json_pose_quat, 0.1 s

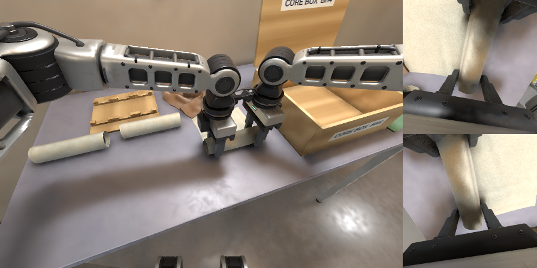R 443 -154 26, 0 0 -100, 95 30 0, 52. L 407 -38 26, 0 0 -100, -96 -29 0, 51. Base. Head 0 49. Camera 118 0 397, 66 0 -75, 0 -100 0
{"right": {"position": [0.443, -0.154, 0.026], "rotation": [0.001, -0.591, -0.807, 0.002], "gripper": 0.052}, "left": {"position": [0.407, -0.038, 0.026], "rotation": [0.001, -0.805, 0.594, -0.002], "gripper": 0.051}, "base": [0.000, 0.000, 0.000], "head": [-0.002, 0.850]}

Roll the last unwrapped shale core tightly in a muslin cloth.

{"right": {"position": [0.442, -0.154, 0.026]}, "left": {"position": [0.406, -0.038, 0.026]}}
